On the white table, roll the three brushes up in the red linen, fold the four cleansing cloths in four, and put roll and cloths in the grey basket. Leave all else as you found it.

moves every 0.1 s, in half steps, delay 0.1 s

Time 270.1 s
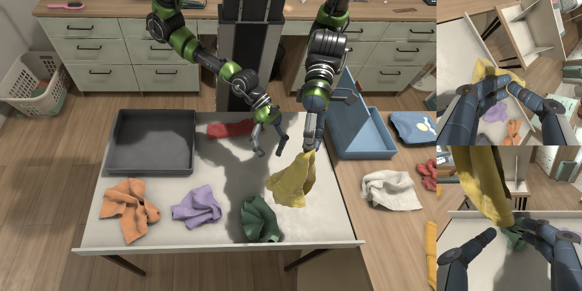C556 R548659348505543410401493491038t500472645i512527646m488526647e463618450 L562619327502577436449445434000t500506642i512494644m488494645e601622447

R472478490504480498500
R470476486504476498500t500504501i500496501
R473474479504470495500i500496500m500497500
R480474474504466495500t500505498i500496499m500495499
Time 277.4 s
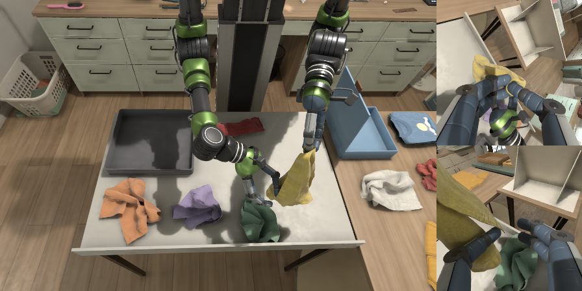C556 R545661311556550433423500436024t500479646i512520647m488520647e487622421 L562619327502577436449445434000t500506642i512494644m488494645e601622447

R500500526
R499502530
R499502530
R499502530
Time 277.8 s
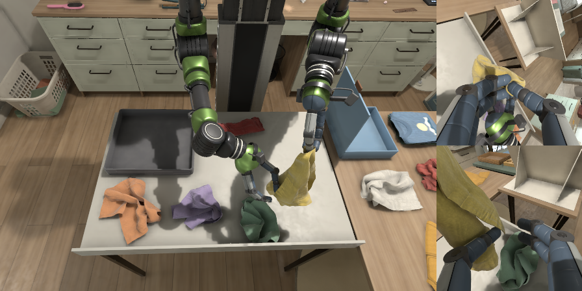C556 R545661315556550433423500436024t500479646i512520647m488520647e486622426 L562619327502577436449445434000t500506642i512494644m488494645e601622447

R499502527
R499500520
R500500516
R500500510
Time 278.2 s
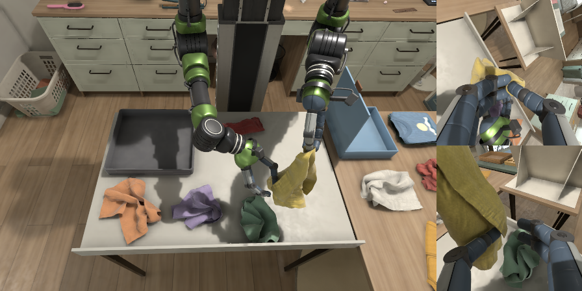C556 R545662319556550433423500436024t500479646i512520647m488520647e486623429 L562619327502577436449445434000t500506642i512494644m488494645e601622447

hold
hold
hold
hold
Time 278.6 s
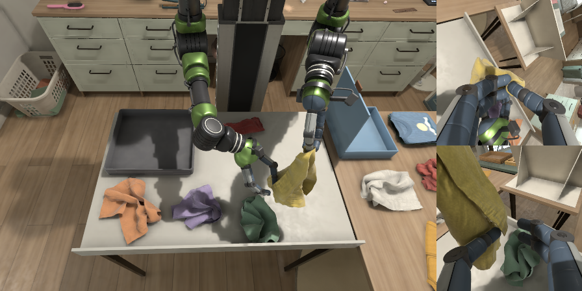C556 R545662319556550433423500436024t500479646i512520647m488520647e486623430 L562619327502577436449445434000t500506642i512494644m488494645e601622447

hold
hold
hold
hold
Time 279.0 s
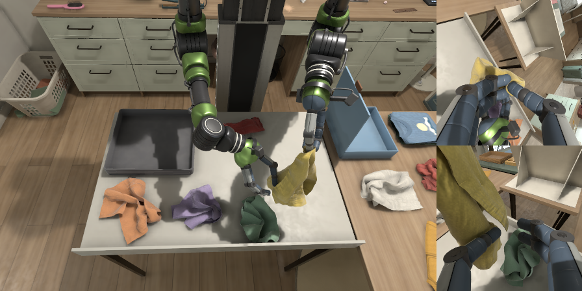C556 R545662319556550433423500436024t500479646i512520647m488520647e486623430 L562619327502577436449445434000t500506642i512494644m488494645e601622447

hold
hold
hold
hold
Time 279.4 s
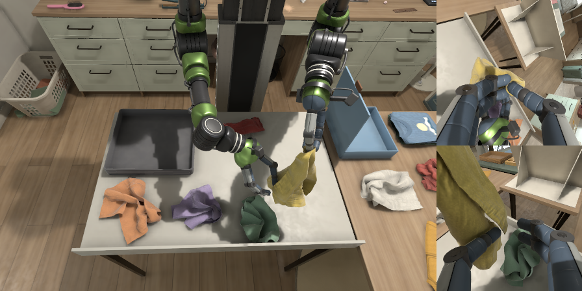C556 R545662319556550433423500436024t500479646i512520647m488520647e486623430 L562619327502577436449445434000t500506642i512494644m488494645e601622447

hold
R502498501
R503498500
R507496498
R509496495
R511496493
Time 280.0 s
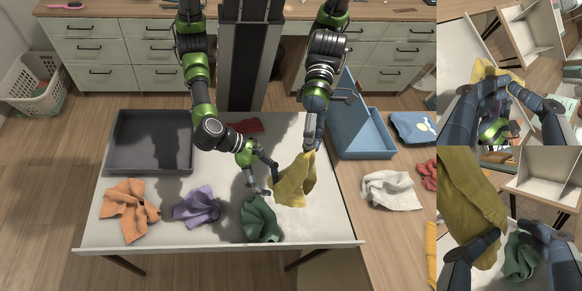C556 R546661319556550433423500436024t500479646i512520647m488520647e486623429 L562619327502577436449445434000t500506642i512494644m488494645e601622447

R511498493
R509498495
R508498496
hold
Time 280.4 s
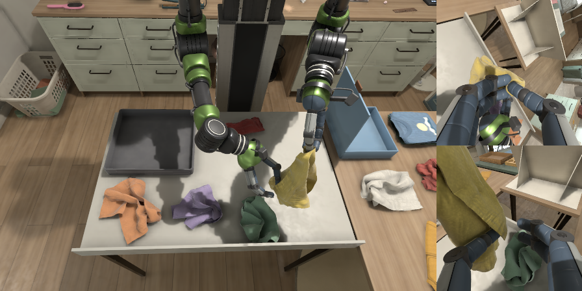C556 R548661317556550434423500436024t500479646i512520647m488520647e486622427 L562619327502577436449445434000t500506642i512494644m488494645e601622447

R504498498
hold
hold
hold
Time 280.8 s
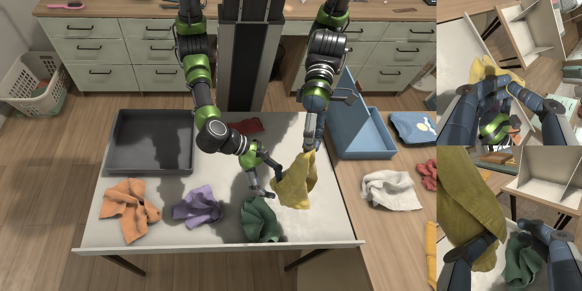C556 R548661317556550433423500436024t500479646i512520647m488520647e486622427 L562619327502577436449445434000t500506642i512494644m488494645e601622447

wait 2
R502498501t500506500i500495500m500495500
R503498502
R506498502t500506500i500495500m500495500
R508498503t500506500i500495500m500495500
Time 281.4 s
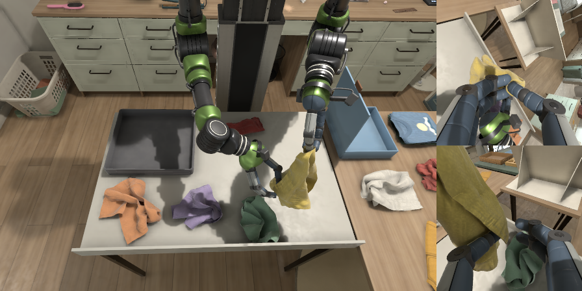C556 R549661317556550433423500436014t500484646i512516647m488516647e486622427 L562619327502577436449445434000t500506642i512494644m488494645e601622447

R508498503t500506500i500495500m500495500
R506498502t500506500i500495500m500495500
Rt500506500i500495500m500495500
Rt500506500i500495500m500495500
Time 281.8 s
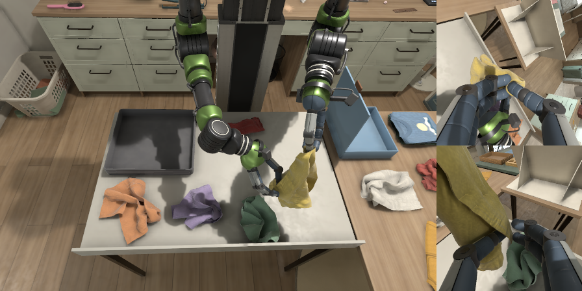C556 R550661317556550433423500436002t500491646i512511647m488510647e486622427 L562619327502577436449445434000t500506642i512494644m488494645e601622447

R502500501t500506500i500495500m500495500
Rt500506500i500495500m500495500
Ri500494500m500494500
R500498503i500493499m500493499
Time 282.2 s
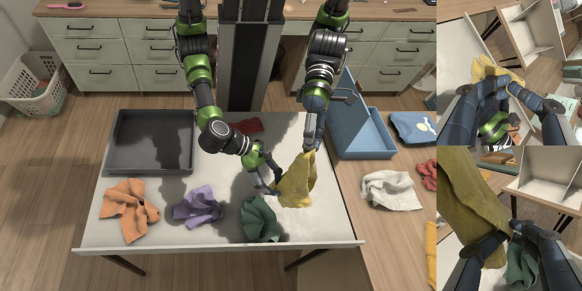C556 R550661317556550434423500436000t500495647i512508648m488507648e487622426 L562619327502577436449445434000t500506642i512494644m488494645e601622447

Rt500505498i500496498m500497499
Rt500510495i500492496m500493496
Rt500516492i500487494m500489494
Rt500519490i500484493m500485493
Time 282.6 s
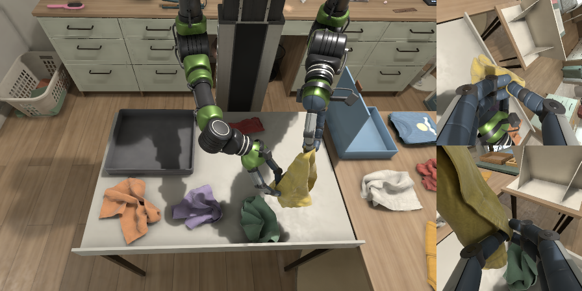C556 R550661317556550434423500436000t500496647i512507648m488506647e487622426 L562619327502577436449445434000t500506642i512494644m488494645e601622447

Rt500518490
hold
hold
hold
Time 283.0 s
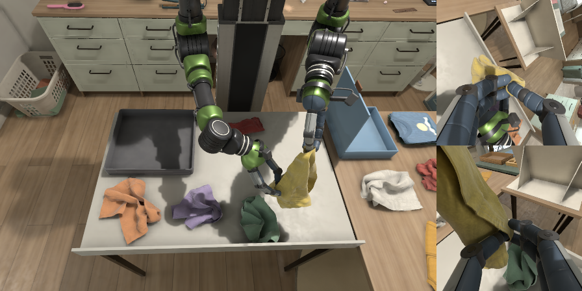C556 R550661317556550434423500436000t500496646i512507648m488505647e487622426 L562619327502577436449445434000t500506642i512494644m488494645e601622447

hold
R498496503500500503500 L503498505499504494500
R495492506498500506500 L507496508497512490500
R491486508496498512500 L511492512498520483500
R488484511495496516500 L514490514497526478500
